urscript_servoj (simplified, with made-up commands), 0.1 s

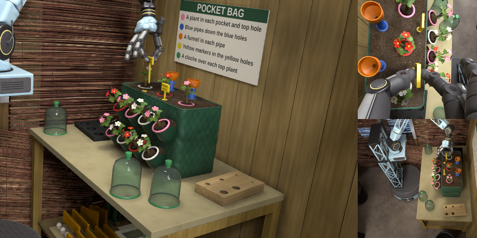R joints -36 39 -67 102 15 60 153, 645 -215 426, -14 -36 -92, -99 11 11, 1, tips 0 -13 175, 30 94 177, 0 11 178, -30 95 176. Torso joints 519. Camera -540 -1615 682, 68 68 -27, 72 -68 11
servoj([-0.6309, 0.6780, -1.1625, 1.7794, 0.2536, 1.0429, 2.6737])
rq_move(253)
set_thumb([0.000, -0.013, 0.175])
set_index([0.030, 0.094, 0.177])
set_middle([0.000, 0.011, 0.178])
set_ring([-0.030, 0.095, 0.176])
set_torso([0.519])

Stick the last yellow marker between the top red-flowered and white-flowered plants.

servoj([-0.6144, 0.6773, -1.1530, 1.7887, 0.2626, 1.0534, 2.6643])
rq_move(255)
set_thumb([0.000, 0.009, 0.164])
set_middle([0.000, -0.023, 0.158])
